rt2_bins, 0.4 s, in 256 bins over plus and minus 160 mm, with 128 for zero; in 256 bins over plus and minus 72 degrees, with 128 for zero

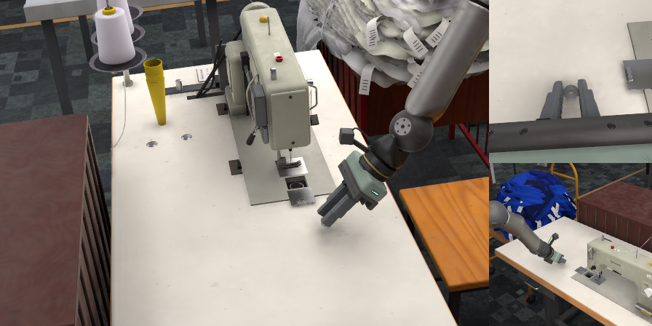R 622 -213 33, 71 2 -70, 3 -100 0, 20. Camera 860 990 961, -7 -84 -55, -99 13 -8

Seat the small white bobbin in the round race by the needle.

0 133 97 140 128 128 102 216
